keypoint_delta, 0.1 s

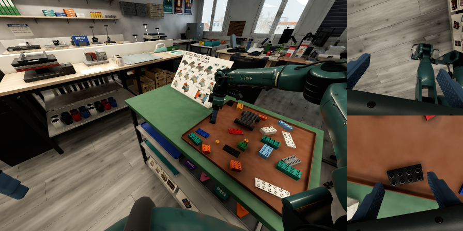R 223 390 507, 1 100 0, -33 0 -94, 71. L -376 273 78, 0 100 1, 97 0 23, 110. Base. Head -13 38. Camera 1296, 0 62 79, 100 0 0

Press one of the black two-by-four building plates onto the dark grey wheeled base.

R500519500500499500500499500 L500500500 B500500500
